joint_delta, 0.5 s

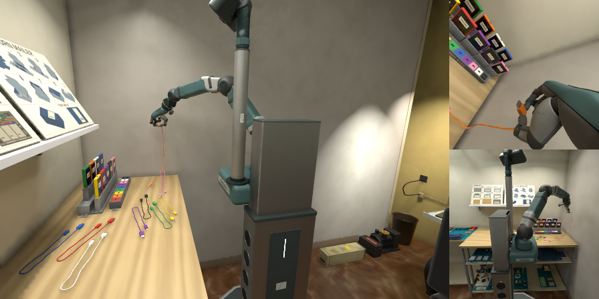R joints -42 31 72 32 -40, 584 464 351, 44 -13 -89, 28 96 1, 4, tips 17 34 106, 19 61 107, 6 45 63. Torso joints 650. Base. Camera -828 443 501, 94 -27 -20, -27 -96 3

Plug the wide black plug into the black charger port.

R495495370635504496t500505498i500496498m500500500 B500500500
